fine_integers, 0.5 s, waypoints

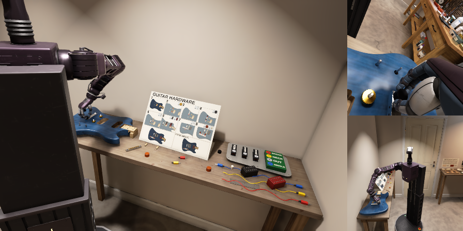R 473 -120 85, 0 0 -100, -45 89 0, 13, tips 12 25 104, 20 50 106, 6 52 105, -8 33 52, -18 33 46. Base. Camera -713 -203 657, 83 -35 -44, -35 -93 7
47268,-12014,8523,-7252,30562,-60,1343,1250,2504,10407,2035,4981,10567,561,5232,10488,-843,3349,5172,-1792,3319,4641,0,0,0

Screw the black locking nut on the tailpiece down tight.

47319,-11997,8627,7809,30421,16,48,1361,3563,10152,1847,4359,10391,532,4737,10290,-840,3344,4919,-1699,3419,4396,-1,17,6
